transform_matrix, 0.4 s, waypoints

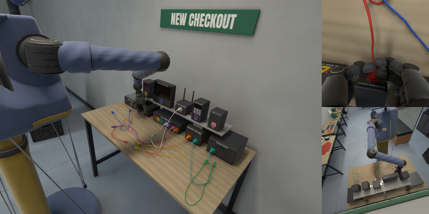R 776 -57 37, 11 -13 -99, 3 99 -13, 0, tips 0 -13 159, 15 6 160, -15 11 160. Base. Camera -145 -1050 787, 68 58 -45, 67 -74 6
matrix: -0.994 0.029 0.108 0.776 0.014 0.991 -0.131 -0.057 -0.111 -0.128 -0.985 0.037; gripper: 0.000; thumb: 0.000 -0.013 0.159; index: 0.015 0.006 0.160; middle: -0.015 0.011 0.160
base: 0.000 0.000 0.000

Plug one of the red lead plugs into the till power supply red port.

matrix: -0.993 0.030 0.111 0.777 0.015 0.991 -0.131 -0.056 -0.114 -0.128 -0.985 0.038; gripper: 0.032; thumb: 0.000 -0.030 0.160; index: 0.015 0.028 0.160; middle: -0.015 0.029 0.160
